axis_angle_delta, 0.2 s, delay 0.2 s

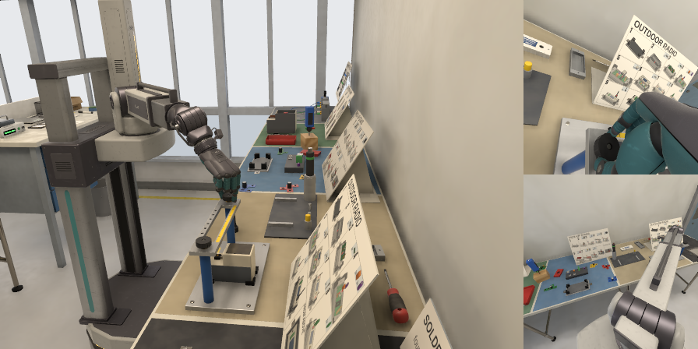R 530 -504 169, -1 2 -100, 86 -51 -2, 9, tips 14 26 122, 15 67 123, 6 33 79, -8 29 72, -16 31 63. Base. Camera 771 -1476 587, -14 93 -34, 99 14 -3

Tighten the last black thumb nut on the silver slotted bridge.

position: 0.0 0.0 0.0; rotation: -0.02 0.01 -1.00 52.0; gripper: 0.0; thumb: 0.3 1.5 -0.4; index: 0.2 -1.5 -0.3; middle: 0.0 -0.1 -0.6; ring: 0.0 -0.2 -0.6; little: 0.0 -0.1 -0.4
base: 0.0 0.0 0.0
